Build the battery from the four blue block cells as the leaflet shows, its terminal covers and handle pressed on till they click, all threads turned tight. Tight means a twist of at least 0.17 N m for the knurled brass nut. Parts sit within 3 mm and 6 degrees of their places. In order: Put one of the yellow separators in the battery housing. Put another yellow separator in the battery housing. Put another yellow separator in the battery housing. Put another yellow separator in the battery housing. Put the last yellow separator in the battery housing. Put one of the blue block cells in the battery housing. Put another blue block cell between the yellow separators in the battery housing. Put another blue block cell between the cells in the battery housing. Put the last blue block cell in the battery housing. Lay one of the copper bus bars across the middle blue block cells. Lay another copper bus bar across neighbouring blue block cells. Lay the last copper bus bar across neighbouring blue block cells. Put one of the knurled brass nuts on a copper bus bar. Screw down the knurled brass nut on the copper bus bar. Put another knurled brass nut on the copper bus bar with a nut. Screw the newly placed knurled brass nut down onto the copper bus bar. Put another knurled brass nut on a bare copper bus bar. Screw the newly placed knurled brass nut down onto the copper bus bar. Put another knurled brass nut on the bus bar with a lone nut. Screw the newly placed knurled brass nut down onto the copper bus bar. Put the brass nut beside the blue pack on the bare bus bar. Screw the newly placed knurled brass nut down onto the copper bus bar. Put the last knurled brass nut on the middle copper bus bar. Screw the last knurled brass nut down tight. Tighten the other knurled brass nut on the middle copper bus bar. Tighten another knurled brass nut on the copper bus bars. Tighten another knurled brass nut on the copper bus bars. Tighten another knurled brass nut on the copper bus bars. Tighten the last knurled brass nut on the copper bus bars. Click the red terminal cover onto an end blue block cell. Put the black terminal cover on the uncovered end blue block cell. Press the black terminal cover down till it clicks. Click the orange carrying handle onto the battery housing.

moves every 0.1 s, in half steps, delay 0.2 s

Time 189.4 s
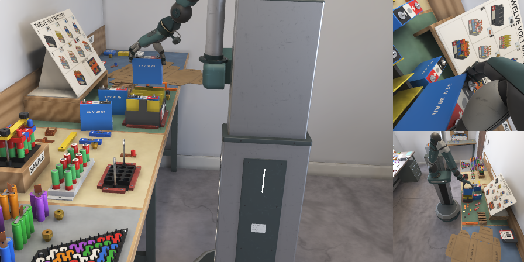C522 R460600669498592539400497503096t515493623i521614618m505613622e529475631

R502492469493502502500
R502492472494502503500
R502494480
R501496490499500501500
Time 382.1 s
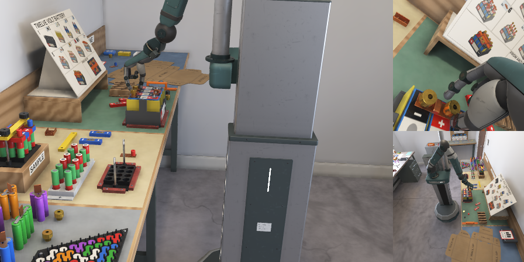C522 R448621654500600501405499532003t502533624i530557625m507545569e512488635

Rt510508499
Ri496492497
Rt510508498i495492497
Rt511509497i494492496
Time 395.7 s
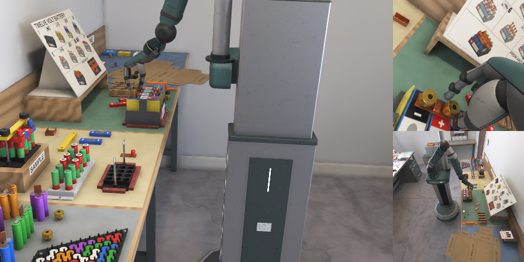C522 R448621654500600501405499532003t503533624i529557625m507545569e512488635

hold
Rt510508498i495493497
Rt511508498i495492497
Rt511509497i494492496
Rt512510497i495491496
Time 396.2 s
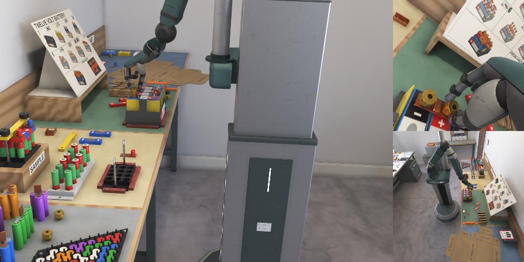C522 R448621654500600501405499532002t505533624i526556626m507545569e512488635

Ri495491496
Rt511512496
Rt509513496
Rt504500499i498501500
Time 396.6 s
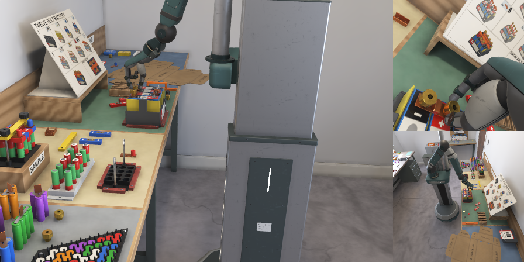C522 R448621654500600501405499532007t511530625i519559626m507545569e512488635

Rt502497500i498504500
Rt501496500i499505500
Rt497497500i502503500
Rt491499500i509500500
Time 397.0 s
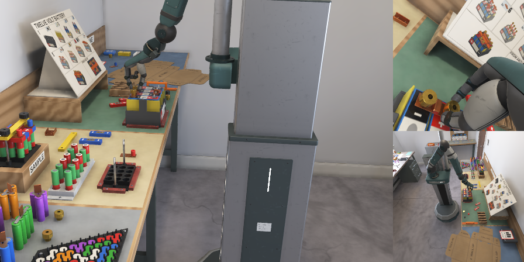C522 R448621654500600501405499532010t517528624i515562626m507545569e512488635

Rt486504500i513496500
Rt487506500i512494500
Rt494508499i506493499
Rt502510499i498491498
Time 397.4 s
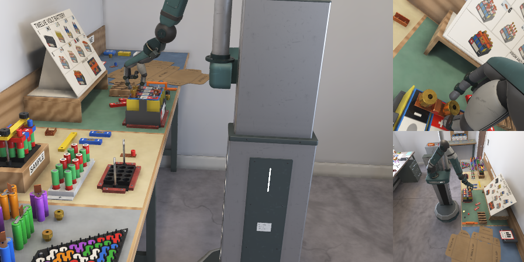C522 R448621654500600501405499532013t509526624i524563626m507545569e512488635

Rt508512499i494488497
Rt510508500i494491498
hold
Rt510508498
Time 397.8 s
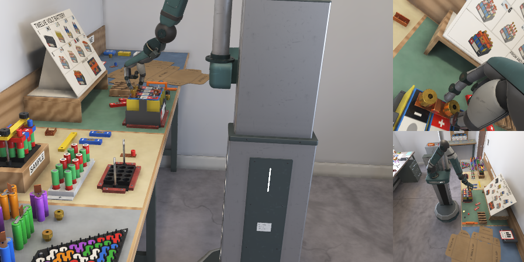C522 R448621654500600501405499532001t504534624i528555625m507545569e512488635

Ri495492496
Rt511509497i494492496
Rt512509497i494492496
Rt512510496i495491496
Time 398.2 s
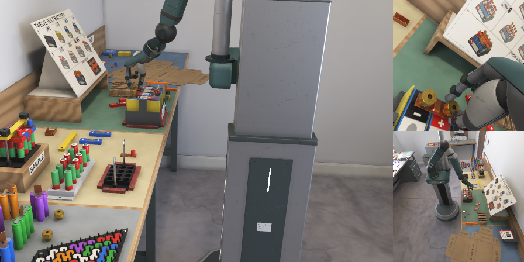C522 R448620654500600501405499532003t506533624i525556626m507545569e512488635

Rt511512496i496490496
Rt509513496
Rt504501500i498501500
Rt503498500i500503500
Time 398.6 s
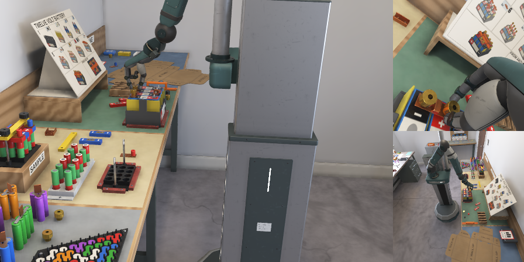C522 R448621654500600501405499532008t513529624i517560626m507545569e512488635

Rt502496500i499505500
Rt499497500i500503500
Rt493498500i506502500
Rt487502500i511498500
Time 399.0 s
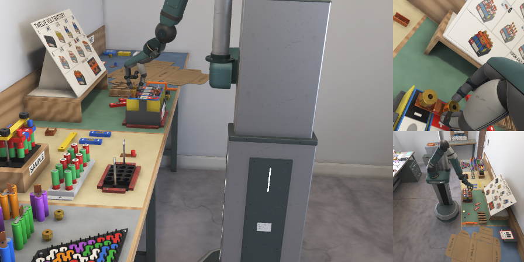C522 R448621654500600501405499532012t518527624i515563626m507545569e512488635

Rt486506500i513495500
Rt491507500i509493500
Rt499509499i502491499
Rt506511498i495489497
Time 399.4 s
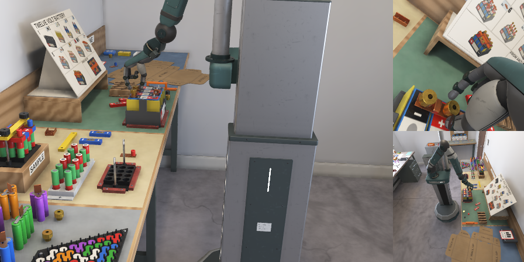C522 R448621654500600501405499532011t506528625i526563626m507545569e512488635

Rt509512498i493488496
Rt510508499i495492497
hold
Rt510508498i495492497
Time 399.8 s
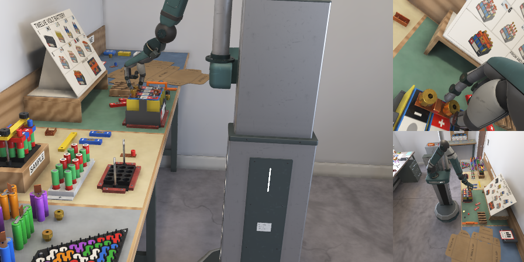C522 R448621654500600501405499532001t504534624i527555625m507545569e512488635

Rt511508498
Rt512509497i495492496
Rt512510497i495491496
Rt512511496i495491496
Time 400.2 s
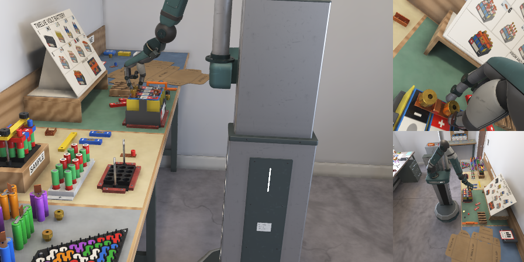C522 R448621654500600501405499532004t506532624i524557626m507545569e512488635

hold
Rt508513496
Rt504510497i500491497
Rt502503499i499498499
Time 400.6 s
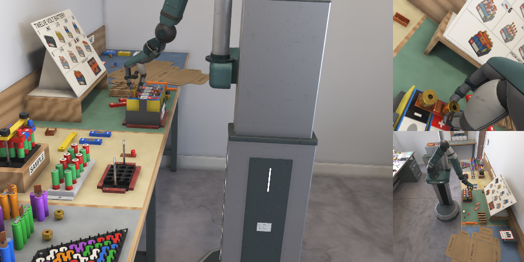C522 R448621654500600501405499532008t514529624i517560626m507545569e512489635

Rt502496500i498504500
Ri499505500
Rt501497500
Ri500502500
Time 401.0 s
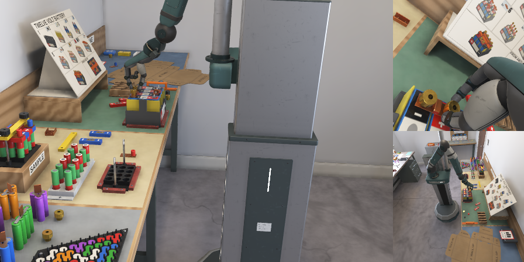C522 R448621654500600501405499532010t517528624i516562626m507545569e512489635

Rt499499500
Rt500501500
Rt499501500i500501500m500500502
Rt498501500i500502499
Rm499500502
Rt498504500i500495500m499499503
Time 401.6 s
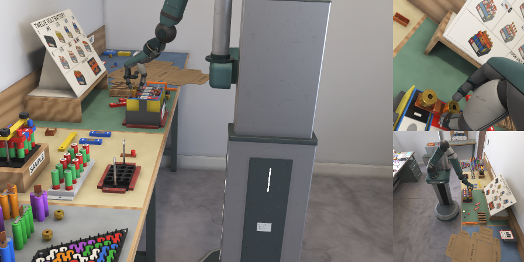C522 R448621654500600501405499532014t517526624i515566626m507545570e512488635

Rt499504500i500497500
Rt500504500i500496500m500499502
Rt500499500i500495500
Ri500496500
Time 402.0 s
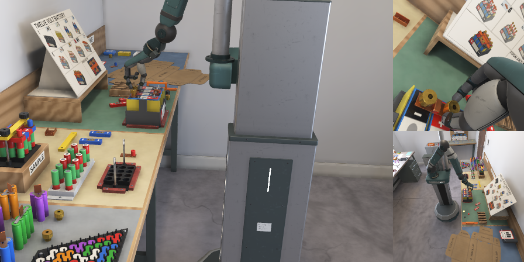C522 R448621654500600501405499532010t515528624i515563625m506544573e512488635

Rt500502500i500499500
Rt500508499i500497499m500500499
Rt501512497i501493497m500500497
Rt501512497i502491497
Rt501512497i502490497m500500497
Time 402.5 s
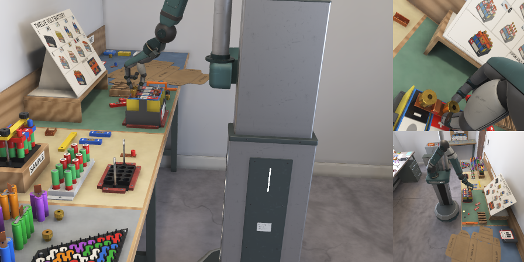C522 R448621654500600501405499532009t515528625i515561626m506543574e512488635

Rm500500497
Rm500500497
Rm500500497
hold
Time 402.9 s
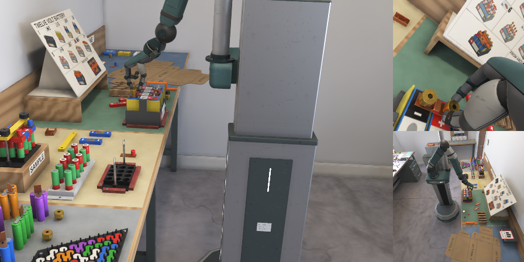C522 R448621654500600501405499532007t515530624i516561625m506544571e512488635

Rm500500497
hold
Rm500500497
hold
hold
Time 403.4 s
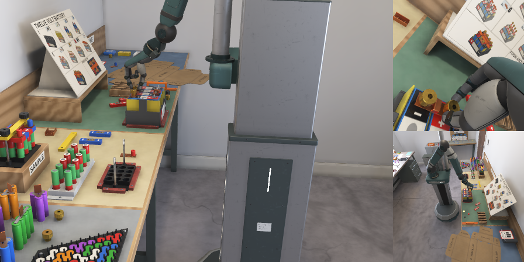C522 R448621654500600501405499532007t515530624i516561625m506544565e512488635

Rm500501498
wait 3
Rt501508498i501492498m500500501
Rt500498500i500502500m500500502
Rt499495500i501505500m500500503
Rt495497500i504504500
Rt490501500i510500500m500500502
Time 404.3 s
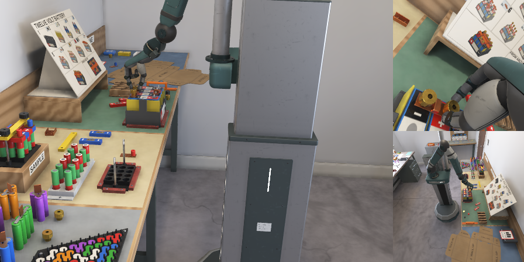C522 R448621654500600501405499532010t515528624i516562625m506545564e512488635

Rt487505500i512495500m500499502
Rt489507500i510493500
Rt496508500i503492499m500500502
Rt505510499i497490498
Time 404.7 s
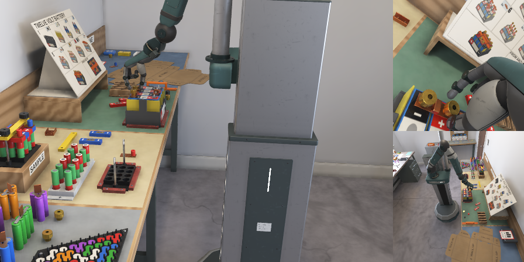C522 R448621654500600501405499532009t504529625i528562626m506544567e512488635

Rt510512499i494488497
Rt511508499i495492497m500500501
Rt510507499i495493497
Rt510507499i494493497
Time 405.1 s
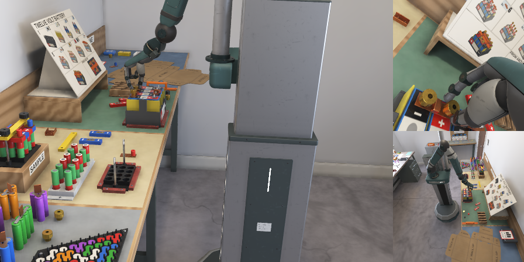C522 R448621654500600501405499532000t503535625i528554625m506544568e512488635

Rt511508498i494493497
R500500500t512508497
Rt512509497i495492496
Rt512511497i495492496
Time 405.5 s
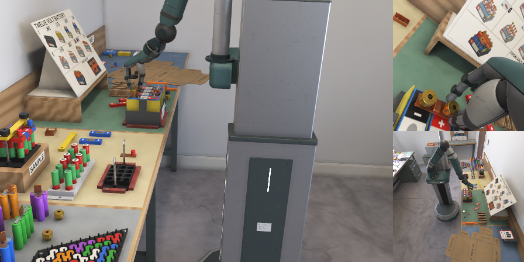C522 R448621654500600501405499532003t505532625i524557625m506544569e512488635

Rt511512497i495491496
Rt510513496m500500501
Rt505500499i498501500
Rt503498499i499504500
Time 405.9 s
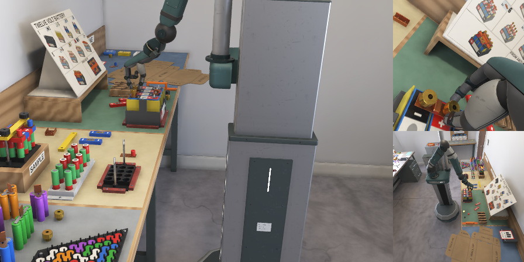C522 R448621654500600501405499532008t513529625i517560625m506544569e512489635

Rt501496500i499505500
Rt498497500i502504500
Rt492499500i508501500
Rt487504500i513497500
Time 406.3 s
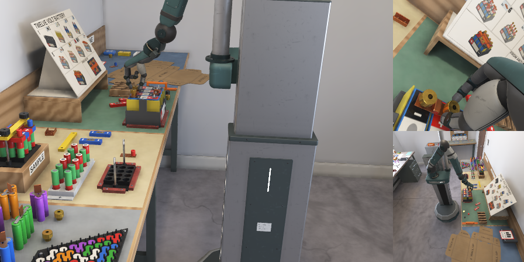C522 R448621654500600501405499532013t516526624i515564625m506544570e512489635

Rt486507500i512493500
Rt493508500i507493500
Rt501510500i499491499
Rt507511499i494489497
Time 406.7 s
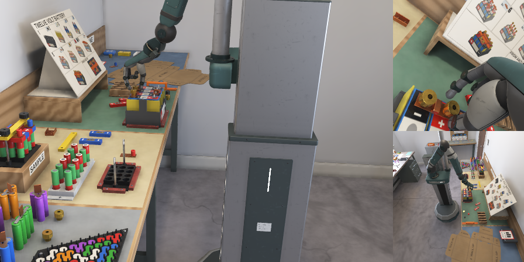C522 R448621654500600501405499532008t502530625i529560626m506544570e512489635

Rt509511498i493489496
Rt510507499i495493497
Rt510507499
Rt511507498i496493497
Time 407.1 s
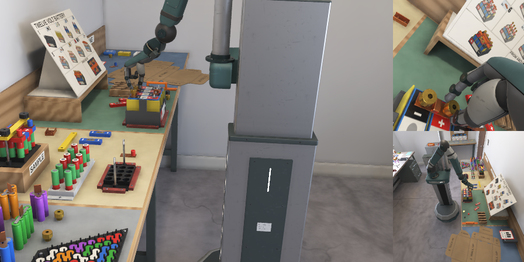C522 R448621654500600501405499532000t503535625i526555625m506544570e512489635

Rt511508498i495493497
Rt512509497i495492496
Rt512510497i495492496
Rt512511496i496491496
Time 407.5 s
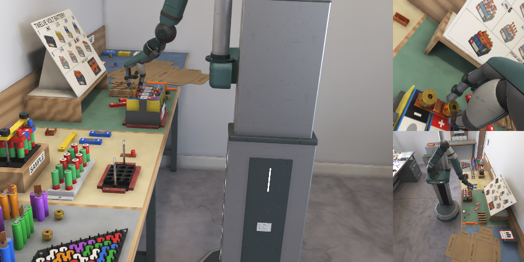C522 R448621654500600501405499532004t506532625i524557625m506544570e512489635

hold
Ri498489497
Rt503509498i499493498
Rt502501499i499500499
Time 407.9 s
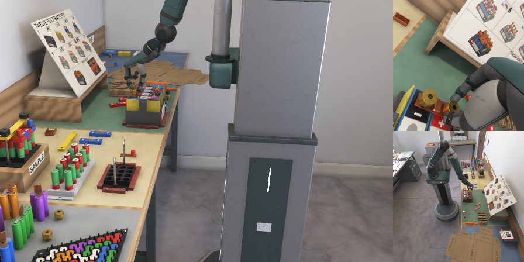C522 R448621654500600501405499532008t514529624i517560625m506544570e512489635

Rt501496500i499505500
hold
Ri500504500
Rt500499500
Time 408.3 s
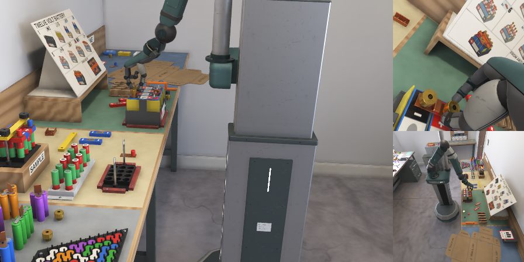C522 R448621654500600501405499532012t516527624i515563625m506544570e512489635

Rt499499500i501501500
Rt500501500i500499500
Rt499501500i499501500m500500502
Ri499502500
Rm500500502
Rt499505500i500495500m500499503
Ri500495500
Rt500502500i501495500
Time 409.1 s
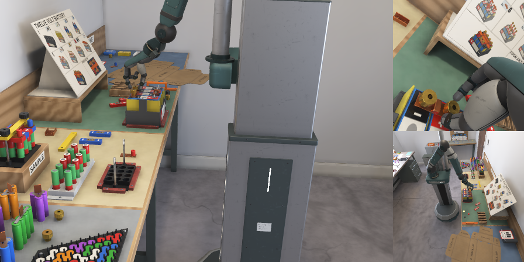C522 R448621654500600501405499532014t515526624i515567625m506544572e512489635

Rt500499500i501495500
Ri500495500
Rt500505499i500497499
Rt501511498i501495498m500500498
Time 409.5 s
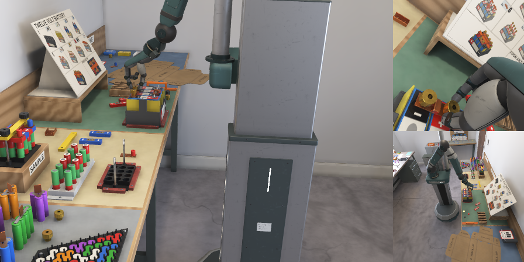C522 R448621654500600501405499532010t515528625i516562626m507543574e512488635

Rt501514497i501492497m500500497
Rt501512497m500500497
Rt501512497i502490497m500500497
Rm500500497
Rm500500497
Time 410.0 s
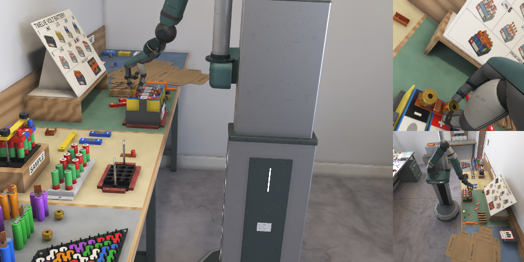C522 R448621654500600501405499532007t515530625i515561625m507543571e512489635

hold
Rm500500497
hold
Ri501490497m500500497
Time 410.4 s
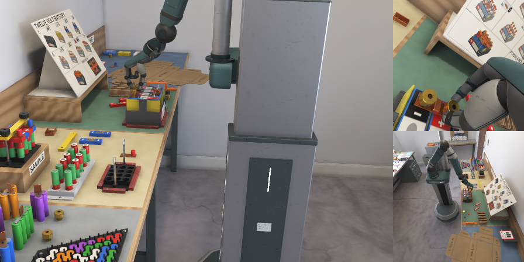C522 R448621654500600501405499533007t515530625i516561625m507544568e512489635

hold
Rm500501498
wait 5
Rt501506498i501494498m500500501
Rt500496500i500504500m500500502
Rt499495500i501505500m500500503
Rt494497500i505503500m500500503
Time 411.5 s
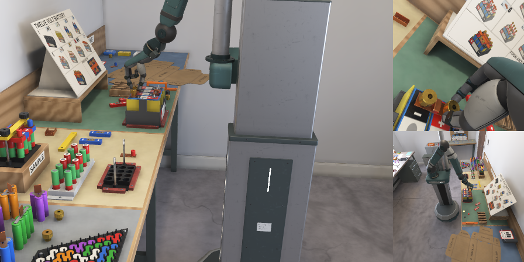C522 R448621654500600501405499532008t515529625i516561625m507545564e512489635

Rt489502500i510499500
Rt487506500i512495500m500500502
Rt491508500i509493500
Rt498508500i502492499m500500502
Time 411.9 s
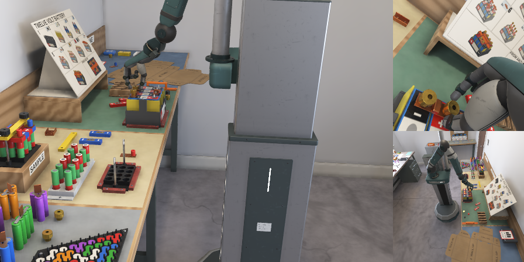C522 R448621654500600501405499532013t509526625i521564625m507545567e512489635

Rt506510499i496490498
Rt509511499i493488497
Rt510508500i495492498
Rt510507499
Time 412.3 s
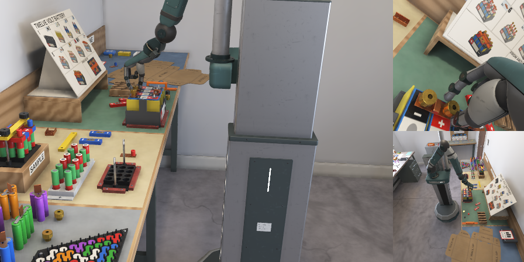C522 R448621654500600501405499532002t502534625i529556625m507544569e512489635

Ri496493497m500500501
Rt511508498i495493496
Rt512508498i495493496
Rt512509497i495492496
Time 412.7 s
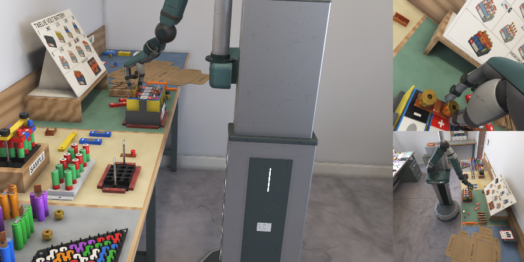C522 R448621654500600501405499532002t505533625i526555626m507544570e512488635

Rt512511496i495491496
Rt511512496
hold
Rt504500500i498501500
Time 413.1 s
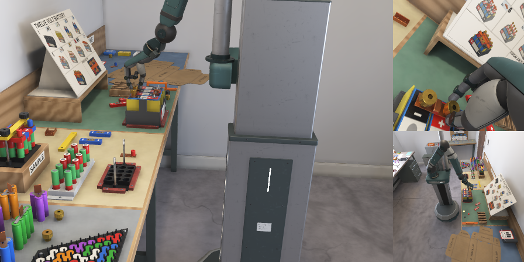C522 R448621654500600501405499532007t510530625i519559626m507545571e512489635

Rt503497500i498504500
Rt502496500i499505500
Rt497497500i502503500
Rt490500500i508500500
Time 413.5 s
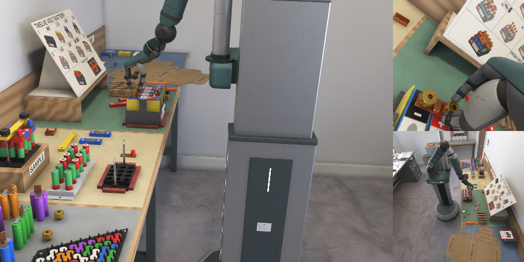C522 R448621654500600501405499532010t516528625i516562626m507545571e512489635

Rt486504500i513496500
Rt487507500i512494500
Rt495508499i506493499
Rt503510499i498491498
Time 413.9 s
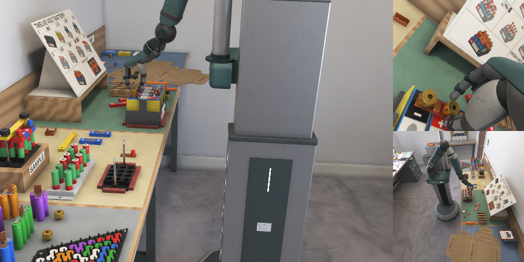C522 R448621654500600501405499532012t507526625i524563626m507545571e512489635

Rt509512499i494488497
Rt510508500i494491498
Rt510507500
Rt510507499
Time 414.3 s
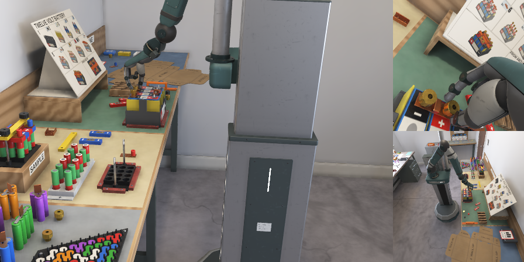C522 R448621654500600501405499532000t503534625i528555625m507545571e512489635

Rt510508498i495493496
Rt511508497i495493496
Rt512509497i495492496
Rt512510497i495491496
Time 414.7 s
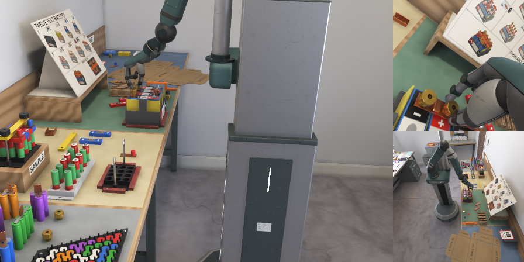C522 R448621654500600501405499532002t505533625i525556626m507545571e512488635

Rt511511497i495491496
Rt510513497
Rt505500500i497501500
Rt503498499i499503500
